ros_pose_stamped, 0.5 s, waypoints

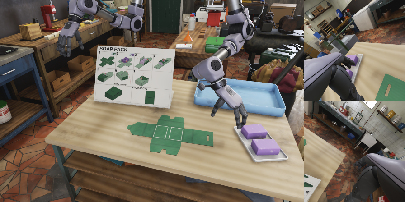R 521 -239 1125, 0 0 -100, 90 43 0, 96, tips 15 -12 123, 26 105 124, 5 106 125, -16 106 122, -40 102 103. L 252 492 949, -1 1 -100, 11 -99 -1, 96, tips 15 12 123, 26 -105 125, 5 -107 125, -16 -106 122, -40 -102 103. Base. Camera 936 801 1467, -57 -63 -53, -74 68 -1
right_pose: {position: {x: 0.5206, y: -0.2388, z: 1.1250}, orientation: {x: 0.535, y: 0.845, z: -0.001, w: 0.001}}
right_gripper: {position: 0.0960}
right_thumb: {thumb_x: 0.0150, thumb_y: -0.0121, thumb_z: 0.1230}
right_index: {index_x: 0.0259, index_y: 0.1055, index_z: 0.1244}
right_middle: {middle_x: 0.0050, middle_y: 0.1064, middle_z: 0.1253}
right_ring: {ring_x: -0.0161, ring_y: 0.1062, ring_z: 0.1217}
right_little: {little_x: -0.0397, little_y: 0.1020, little_z: 0.1032}
left_pose: {position: {x: 0.2518, y: 0.4918, z: 0.9487}, orientation: {x: -0.998, y: -0.057, z: 0.005, w: 0.006}}
left_gripper: {position: 0.0960}
left_thumb: {thumb_x: 0.0148, thumb_y: 0.0120, thumb_z: 0.1229}
left_index: {index_x: 0.0259, index_y: -0.1052, index_z: 0.1245}
left_middle: {middle_x: 0.0050, middle_y: -0.1066, middle_z: 0.1254}
left_ring: {ring_x: -0.0161, ring_y: -0.1059, ring_z: 0.1219}
left_little: {little_x: -0.0398, little_y: -0.1024, little_z: 0.1030}
base: {forward: 0.0000, left: 0.0000, turn_left: 0.000}

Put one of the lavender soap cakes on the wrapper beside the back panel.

right_pose: {position: {x: 0.5210, y: -0.2385, z: 1.1248}, orientation: {x: 0.535, y: 0.845, z: -0.001, w: 0.001}}
right_thumb: {thumb_x: 0.0150, thumb_y: -0.0120, thumb_z: 0.1231}
right_index: {index_x: 0.0259, index_y: 0.1054, index_z: 0.1244}
right_ring: {ring_x: -0.0161, ring_y: 0.1062, ring_z: 0.1218}
left_pose: {position: {x: 0.1756, y: 0.5645, z: 0.9474}, orientation: {x: -0.919, y: -0.395, z: 0.002, w: 0.002}}
left_thumb: {thumb_x: 0.0151, thumb_y: 0.0118, thumb_z: 0.1228}
left_index: {index_x: 0.0263, index_y: -0.1051, index_z: 0.1247}
left_middle: {middle_x: 0.0050, middle_y: -0.1060, middle_z: 0.1252}
left_ring: {ring_x: -0.0162, ring_y: -0.1056, ring_z: 0.1219}
left_little: {little_x: -0.0400, little_y: -0.1024, little_z: 0.1030}
base: {forward: -0.0001, left: 0.0000, turn_left: 0.000}
